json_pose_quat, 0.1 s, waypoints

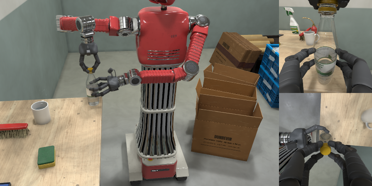R 372 -443 217, 0 0 -100, 11 -99 0, 11, tips 18 -13 147, 18 14 147, -18 14 147, -18 -14 147. L 373 -442 99, 5 -97 -22, -100 -5 0, 50, tips 18 33 146, 18 -33 146, -18 -34 146, -18 34 146. Camera 1549 -323 790, -84 10 -53, 11 99 1
{"right": {"position": [0.372, -0.443, 0.217], "rotation": [0.002, -0.998, -0.056, 0.000], "gripper": 0.011, "thumb": [0.018, -0.013, 0.147], "index": [0.018, 0.014, 0.147], "middle": [-0.018, 0.014, 0.147], "ring": [-0.018, -0.014, 0.147]}, "left": {"position": [0.373, -0.442, 0.099], "rotation": [0.429, 0.567, -0.539, 0.452], "gripper": 0.050, "thumb": [0.018, 0.033, 0.146], "index": [0.018, -0.033, 0.146], "middle": [-0.018, -0.034, 0.146], "ring": [-0.018, 0.034, 0.146]}}

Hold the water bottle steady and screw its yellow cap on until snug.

{"right": {"rotation": [0.001, -0.985, 0.172, -0.001], "gripper": 0.000, "thumb": [0.019, -0.008, 0.145], "index": [0.018, 0.007, 0.144], "middle": [-0.018, 0.007, 0.145], "ring": [-0.018, -0.007, 0.145]}, "left": {"position": [0.372, -0.443, 0.100], "rotation": [0.428, 0.566, -0.540, 0.452], "gripper": 0.036, "thumb": [0.018, 0.019, 0.143], "index": [0.018, -0.012, 0.141], "middle": [-0.018, -0.012, 0.141], "ring": [-0.018, 0.012, 0.141]}}
